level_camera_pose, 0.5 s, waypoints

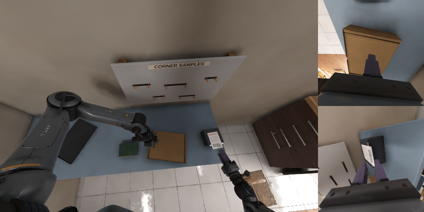R 412 815 60, -15 42 89, 6 91 -42, 25. L -27 773 127, 24 97 -3, 11 0 99, 0. Base. Head 15 63. Camera 916, 0 89 45, 100 0 0
R603704265485542589506591458025 L493693282524597497511500599000 B500500500 E500500

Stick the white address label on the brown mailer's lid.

R603708276486542590507591458025 E501500
